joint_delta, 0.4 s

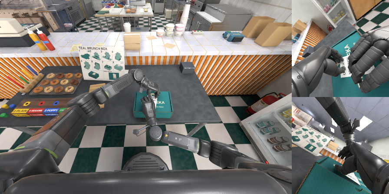R joints 22 24 -73 103 -71 -58 102, 447 11 118, 82 24 -53, 53 6 85, 28, tips 15 25 124, 21 69 126, 4 68 126, -13 69 121, -28 71 109. L joints 62 9 -69 61 86 -62 -48, 512 -64 104, 0 -3 -100, -4 100 -3, 20, tips 15 -29 124, 21 -64 125, 4 -64 125, -12 -65 122, -27 -67 109. Torso joints 371. Base. Head -1 51. Camera 67 -1 657, 62 -1 -78, -2 -100 0

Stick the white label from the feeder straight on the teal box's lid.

R497499499489490502513500t500500501i500500500m500500500r500500500l500499500 L496499501494501503491501t496500500i500500500m500500500l500500500 B500500500 E501500
